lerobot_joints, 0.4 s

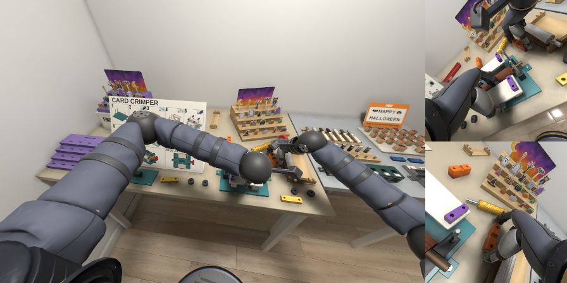R joints 60 38 -61 94 48 -68 32, 622 -149 28, 0 1 -100, 95 32 0, 86, tips 15 -4 124, 24 97 126, 6 97 125, -10 41 65, -22 40 58. L joints 87 14 -95 116 50 -99 107, 453 -26 70, 0 0 -100, -99 -11 0, 44, tips 15 -18 124, 24 -77 126, 7 -77 125, -10 -40 60, -20 -39 55. Torso joints 654. Base. Camera 132 20 522, 72 18 -67, 25 -97 0
{"right_j1.pos": 59.6, "right_j2.pos": 37.8, "right_j3.pos": -60.7, "right_j4.pos": 94.1, "right_j5.pos": 48.5, "right_j6.pos": -67.9, "right_j7.pos": 31.8, "right_grip.pos": 90, "right_thumb_x.pos": 15.2, "right_thumb_y.pos": -3.7, "right_thumb_z.pos": 124.4, "right_index_x.pos": 24.0, "right_index_y.pos": 97.4, "right_index_z.pos": 125.6, "right_middle_x.pos": 6.4, "right_middle_y.pos": 97.4, "right_middle_z.pos": 125.5, "right_ring_x.pos": -9.7, "right_ring_y.pos": 40.9, "right_ring_z.pos": 65.4, "right_little_x.pos": -21.9, "right_little_y.pos": 39.8, "right_little_z.pos": 58.3, "left_j1.pos": 87.1, "left_j2.pos": 13.5, "left_j3.pos": -94.6, "left_j4.pos": 115.8, "left_j5.pos": 50.1, "left_j6.pos": -98.6, "left_j7.pos": 107.4, "left_grip.pos": 46, "left_thumb_x.pos": 15.1, "left_thumb_y.pos": -17.6, "left_thumb_z.pos": 124.3, "left_index_x.pos": 23.9, "left_index_y.pos": -77.0, "left_index_z.pos": 125.6, "left_middle_x.pos": 6.6, "left_middle_y.pos": -77.2, "left_middle_z.pos": 125.1, "left_ring_x.pos": -9.5, "left_ring_y.pos": -39.9, "left_ring_z.pos": 60.5, "left_little_x.pos": -20.5, "left_little_y.pos": -39.0, "left_little_z.pos": 54.5, "t1.pos": 653.6, "forward.pos": 0.0, "left.pos": 0.0, "turn_left.pos": 0.0}

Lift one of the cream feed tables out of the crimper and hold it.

{"right_j1.pos": 61.5, "right_j2.pos": 37.8, "right_j3.pos": -58.8, "right_j4.pos": 95.3, "right_j5.pos": 50.1, "right_j6.pos": -71.4, "right_j7.pos": 31.3, "right_grip.pos": 89, "right_thumb_x.pos": 15.4, "right_thumb_y.pos": -4.3, "right_thumb_z.pos": 124.4, "right_index_x.pos": 23.9, "right_index_y.pos": 96.7, "right_index_z.pos": 125.6, "right_middle_x.pos": 6.3, "right_middle_y.pos": 97.7, "right_middle_z.pos": 125.4, "right_ring_x.pos": -9.7, "right_ring_y.pos": 39.9, "right_ring_z.pos": 66.1, "right_little_x.pos": -21.3, "right_little_y.pos": 39.7, "right_little_z.pos": 59.0, "left_j1.pos": 91.1, "left_j2.pos": 13.5, "left_j3.pos": -90.1, "left_j4.pos": 116.6, "left_j5.pos": 55.8, "left_j6.pos": -101.4, "left_j7.pos": 106.1, "left_grip.pos": 31, "left_thumb_x.pos": 17.0, "left_thumb_y.pos": -39.9, "left_thumb_z.pos": 119.3, "left_index_x.pos": 22.7, "left_index_y.pos": -63.7, "left_index_z.pos": 123.5, "left_middle_x.pos": 6.2, "left_middle_y.pos": -64.9, "left_middle_z.pos": 122.1, "left_ring_x.pos": -9.5, "left_ring_y.pos": -40.9, "left_ring_z.pos": 57.1, "left_little_x.pos": -20.6, "left_little_y.pos": -39.5, "left_little_z.pos": 52.9, "t1.pos": 653.6, "forward.pos": 0.1, "left.pos": 0.0, "turn_left.pos": 0.0}
